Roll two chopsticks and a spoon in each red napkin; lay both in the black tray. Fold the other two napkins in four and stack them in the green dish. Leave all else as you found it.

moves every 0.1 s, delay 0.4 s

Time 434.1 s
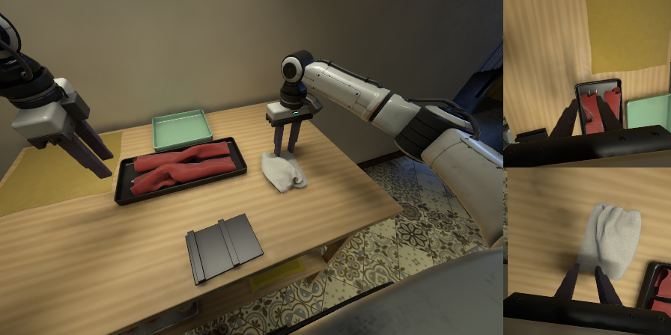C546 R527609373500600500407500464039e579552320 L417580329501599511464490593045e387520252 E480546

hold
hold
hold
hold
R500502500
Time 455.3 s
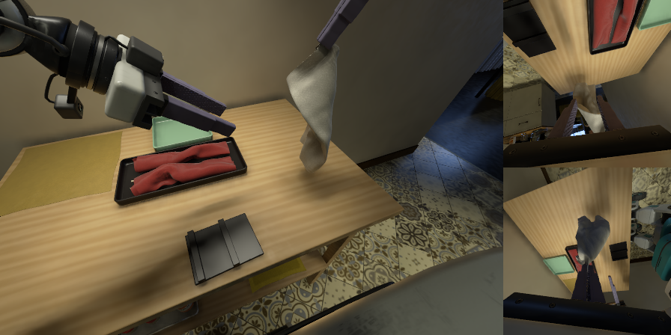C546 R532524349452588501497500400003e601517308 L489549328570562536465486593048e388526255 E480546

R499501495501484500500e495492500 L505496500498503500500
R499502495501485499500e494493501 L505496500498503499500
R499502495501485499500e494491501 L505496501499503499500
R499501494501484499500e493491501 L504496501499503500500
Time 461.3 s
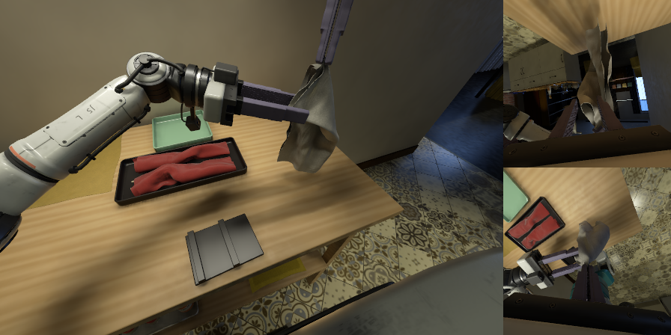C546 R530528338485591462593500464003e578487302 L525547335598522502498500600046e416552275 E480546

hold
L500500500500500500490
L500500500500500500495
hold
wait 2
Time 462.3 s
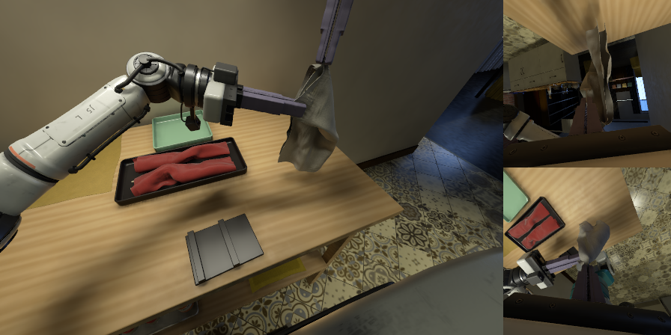C546 R530528338485591462593500464003e578487302 L525547335598522502498500600002e416552275 E480546

hold
R501500499500502500500 L500500499500500501500
R501500499500505500500e508503499 L499499498500499502500
R502500498500509500500e514506499 L499498497499498504500
R503500498500512500500 L499498496499497505500
R504500498500514501500e521507496 L500497495499497505500
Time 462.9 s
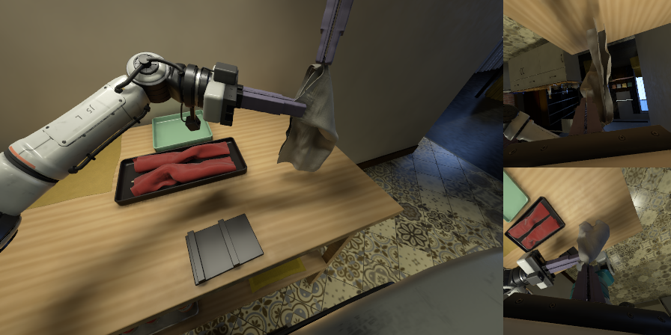C546 R530529338485591462593500463003e579487302 L525547335598522502498500600002e415552275 E480546

R504500497499515501500e523510497 L499497495500497506500
R504500497499516500500e522510497 L499497495500497506500
R503500497499516500500e521510496 L499498494499497506500
R503500497500515500500 L498498495499497506500
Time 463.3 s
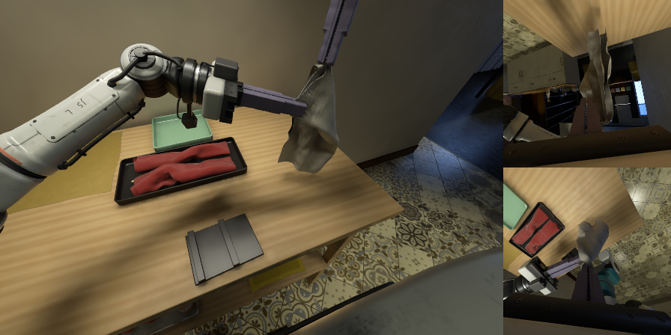C546 R531528337479591465587500450003e586489300 L524546333596528505494501600002e412547274 E480546

R504500497500515500500e519511495 L498497495499497506500
R504500497500515500500e519513496 L499497495499497506500
R505501498499516500500 L499497495499497506500
R504500498499516500500 L499497495500497506500
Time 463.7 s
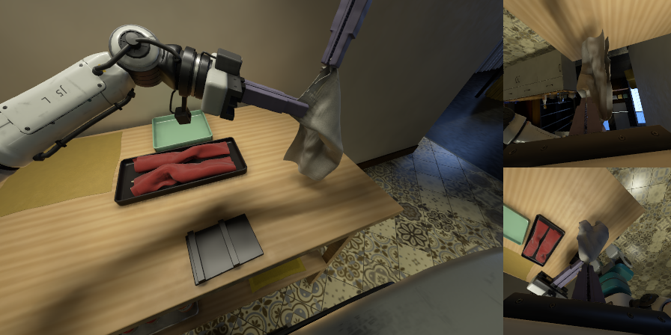C546 R533529336471591470572501431003e595493298 L524545331593536510489501599002e410540273 E480546

R504500497500515500500 L498497495500497506500
R504500497500515500500 L498498495499497506500
R505500498500515500500e514509493 L498498495499497506500
R505500498500515500500 L499498494499497506500
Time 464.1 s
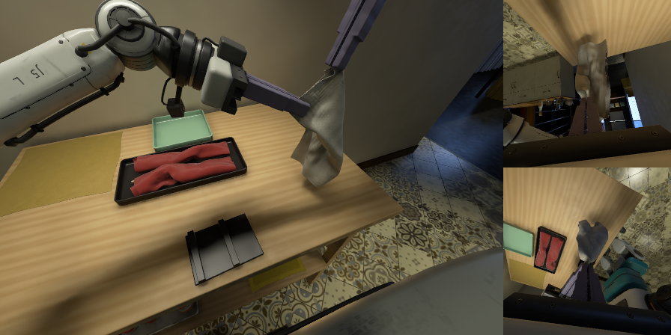C546 R534529335464591477554500416003e603497296 L524544329589544513485501599002e408532273 E480546

R505500498500516500500 L498497495499497506500
R505500498499516499500 L498497495499498507500
R506500498499515499500e510510495 L499498496499498507500
R506500499500515499500e510511496 L499498496499498507500
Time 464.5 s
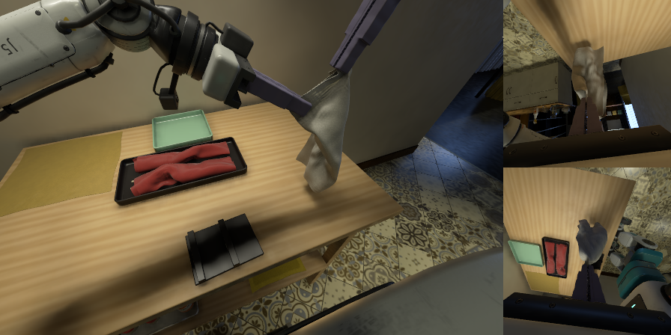C546 R535529333460590485537501407003e608500293 L523543327584551517480500598002e408526272 E480546

R506500499500516500500e510510495 L498497496499499507500
R505500498499516499500e508509496 L498497496499499507500
R505500498499515499500 L498498496499498507500
R505501499498515499500 L498497497499498507500
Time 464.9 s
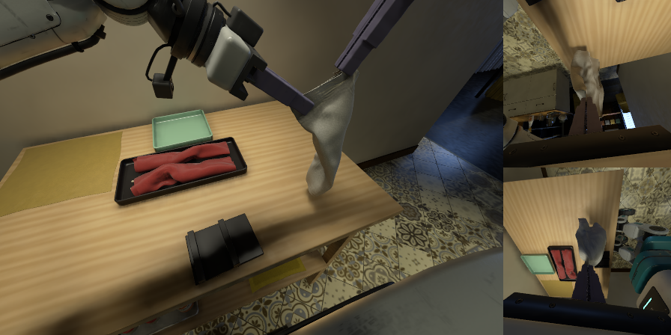C546 R537529332457590495511500401003e615505289 L523541325578559520476499597002e410517271 E480546

R505500498498515499500 L498497496499499507500
R506500498498516499500 L498497496499499506500
R505501499499516499500e504506498 L498497497499498506500
R505501499499515499500 L498497496498498507500
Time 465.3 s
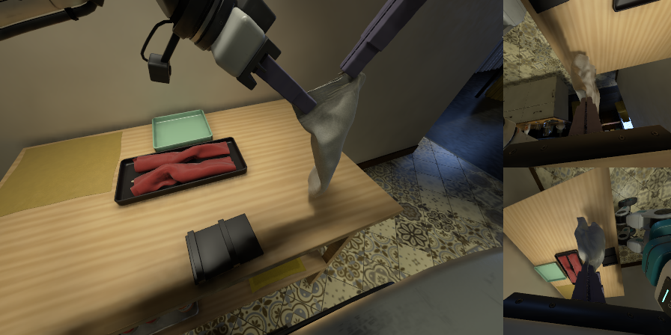C546 R538530331456590503490499400003e617508288 L523540324572566521474498596002e413512270 E480546

R506501499498515499500 L498497496499498507500
R506500498498516499500 L497497496499498507500
R505500498498516499500 L497497496499498507500
R506501499498516499500e501503500 L497496496499498507500
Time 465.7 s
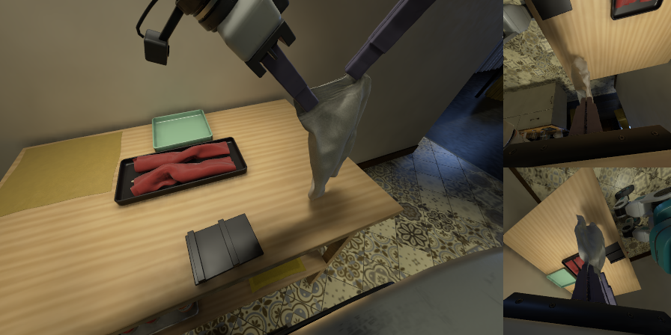C546 R539530330457590512465496406003e620511286 L523538323564573522471497596002e418504269 E480546

R506501499498515498500 L497496497499499507500
R506502499498515498500 L497496497498499507500
R506501499499516498500 L497496496498498507500
R507501499499516498500 L497497495499498507500
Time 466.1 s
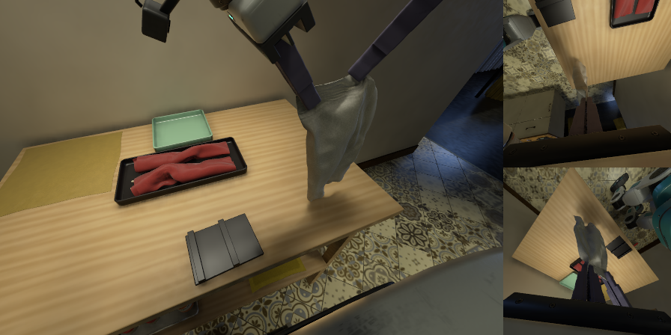C546 R540530328459590518447492416003e621512285 L524537321557579523469495595002e422500269 E480546

R507501499498516498500e499500502 L497497495499498507500
R507502499498516498500 L496496496499498508500
R507502500498516498500 L496496497499498508500
R508501499498516498500 L496496496499498507500
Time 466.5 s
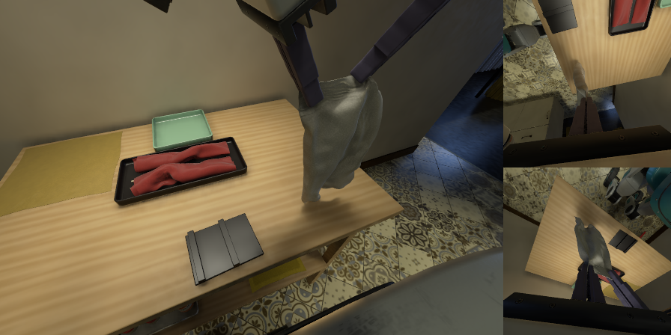C546 R541530327464590525427490432003e622512284 L524535320548585522467494594002e429494267 E480546

R507502500499515497500 L495496496499499506500
R507502501499511497500 L495497497499499505500
R507502501499507497500 L495498498499499504500
hold
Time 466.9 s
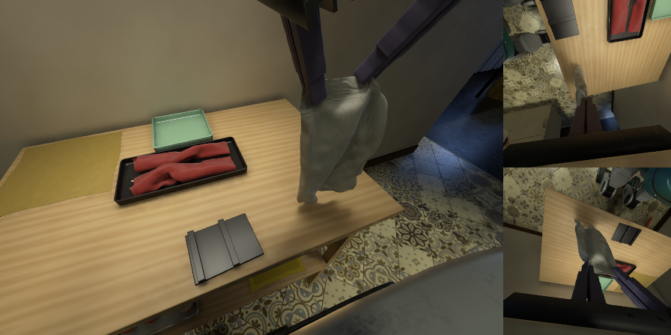C546 R542530326469591529414487451003e621512285 L524533319539589523465491593002e435491266 E480546

R506502502500502497500
hold
hold
hold
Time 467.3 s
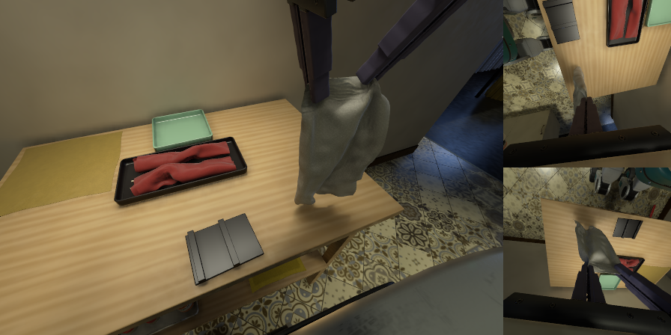C546 R543530325473591531408485463003e621511285 L524533318534591523464490593002e438489265 E480546

hold
hold
hold
hold
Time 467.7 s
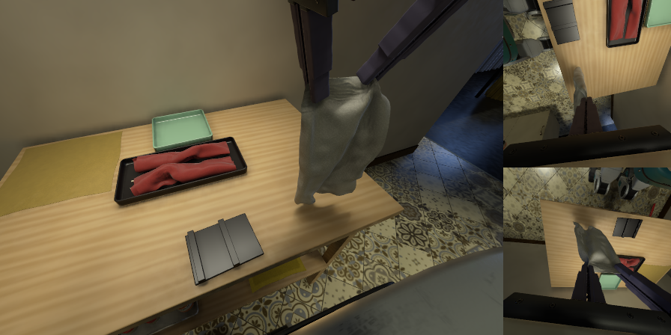C546 R543530325473591531408485463003e621511285 L524533318534591523464490593002e438489265 E480546

hold
R506503500 L496499496
R507503496 L498500493500500502500e500489492
R508503490 L501500488501500502500e502480484
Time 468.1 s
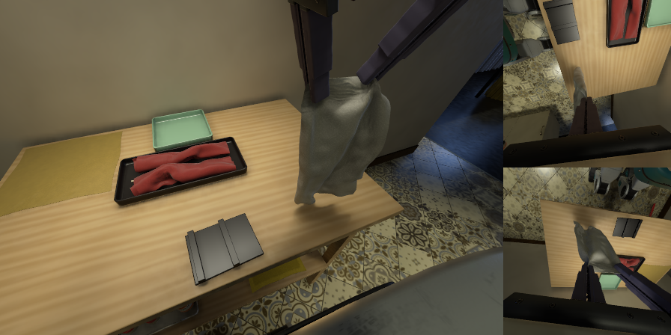C546 R543530325473591531408485463003e621511285 L524533318534591523464490593002e438489265 E480546

R508504486 L503500485502500502500e503477479
R507506487 L504502486502500501500e504480480
R505508491e502507501 L503505490502500501500e504484484
R503511495498500497500 L501508494e503490490
R502513498497500497500 L500510498e501495495
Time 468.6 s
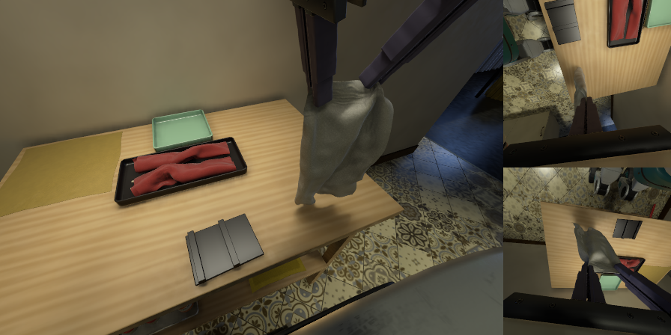C546 R544531322473591532408486463003e622512283 L525533315533591524464488593002e440483260 E480546

R500514503497499497500 L498512502e502497497
R499515507497499498500 L497513505e503498497
R498516510497500498500 L496515508e503498497
R497516512498500498500 L496515510e503499499
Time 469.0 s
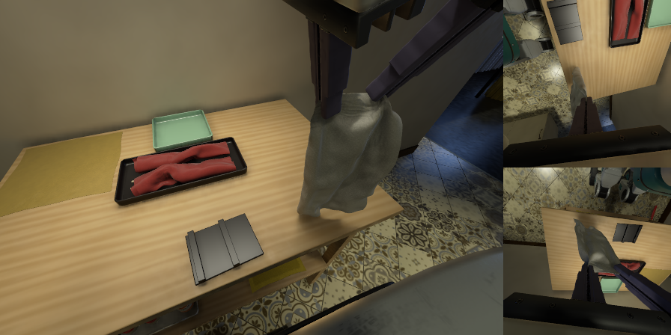C546 R545534319475592531408487464003e623514284 L527535311531591527464485592002e441479255 E480546

R496516513498499497500 L495514511e501502502
R497516513 L495514512501500499500
R497516513498500498500 L495515512
R497516514498500498500 L495514512
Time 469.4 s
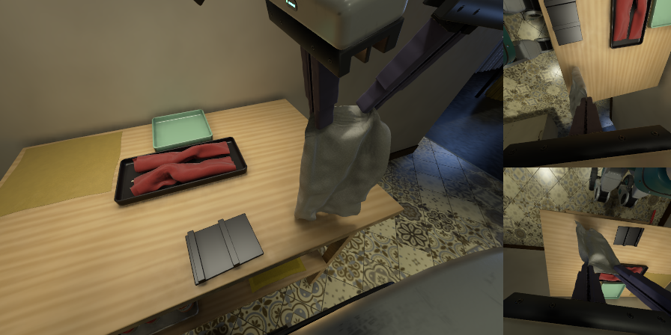C546 R544540321476593527408487464003e622515285 L526542314531591527464486592002e443478254 E480546

R496516514498500498500 L494514512500501500500
R496516514498500498500 L494514512500501499500
R496515514 L494514512
R497515513499499498500 L494514513
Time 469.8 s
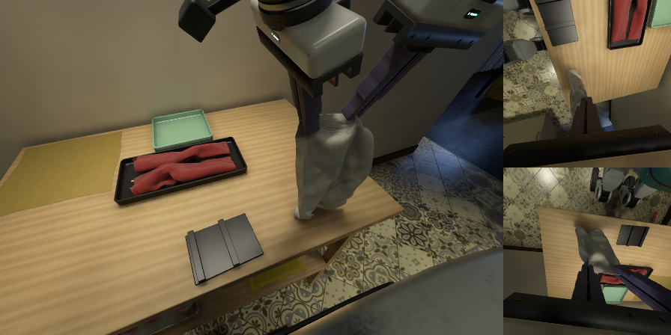C546 R542547327478595524407488464003e620515288 L524548319532591527464485592002e442480257 E480546

R497516514498499498500 L495514512
R497516514498500497500 L495514512500500499500
R497516514499500497500 L494514512
R497516514499499498500 L494514512501501499500
